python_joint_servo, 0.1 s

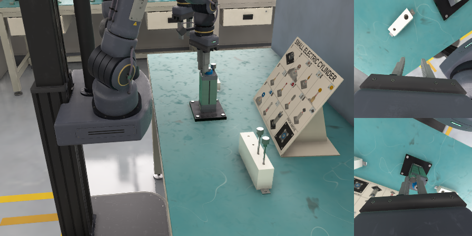R joints -45 29 -12 109 -14 54 17, 366 -20 191, 0 0 -100, -43 90 0, 18. L joints 20 1 19 119 -24 62 -35, 340 273 224, 0 0 -100, -71 -71 0, 43. Torso joints 529. Base. Camera 136 -1270 680, 9 87 -48, 99 -11 -1
right.servo_j([-0.779, 0.512, -0.204, 1.902, -0.237, 0.946, 0.301])
right.gripper.move(0.018)
left.servo_j([0.353, 0.025, 0.327, 2.070, -0.411, 1.074, -0.608])
left.gripper.move(0.043)
torso.move(0.529)
base.move(0.000, 0.000, 0.000)

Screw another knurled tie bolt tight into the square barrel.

right.servo_j([-0.884, 0.527, -0.337, 1.900, -0.154, 0.938, 0.714])
right.gripper.move(0.010)
left.servo_j([0.353, 0.025, 0.327, 2.070, -0.411, 1.074, -0.609])
